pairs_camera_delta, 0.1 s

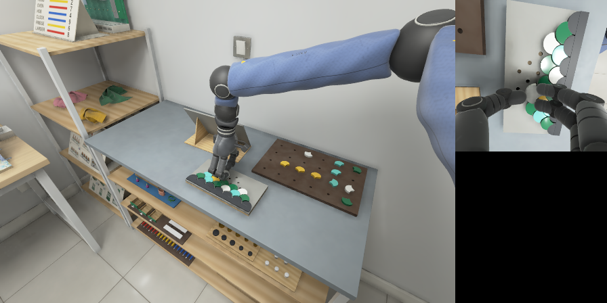R -9 80 830, -2 80 59, -52 50 -70, 14, tips 0 -19 158, 15 18 160, -15 17 160. Camera 630, 0 -78 -62

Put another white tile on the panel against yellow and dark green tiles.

position x=-9 y=+2 z=+1 rotation rx=+0.0 ry=+1.9 rz=+1.6 grip=-14 thumb thumb_x=+0 thumb_y=+4 thumb_z=-2 index index_x=+0 index_y=-4 index_z=-2 middle middle_x=+0 middle_y=-3 middle_z=-1
